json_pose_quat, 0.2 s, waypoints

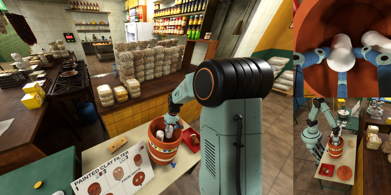R 402 -144 305, 0 0 -100, 46 89 0, 44, tips 0 -32 146, 25 15 146, -25 15 146. Base. Camera 52 176 889, 76 -31 -58, -38 -92 0
{"arm": {"position": [0.402, -0.144, 0.305], "rotation": [0.000, -0.237, -0.971, 0.000], "gripper": 0.044, "thumb": [0.000, -0.032, 0.146], "index": [0.025, 0.015, 0.146], "middle": [-0.025, 0.015, 0.146]}, "base": [0.000, 0.000, 0.000]}

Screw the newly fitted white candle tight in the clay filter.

{"arm": {"rotation": [0.000, -0.454, -0.891, 0.000], "gripper": 0.029, "thumb": [0.000, -0.006, 0.135], "index": [-0.006, -0.003, 0.127], "middle": [0.005, -0.003, 0.127]}}
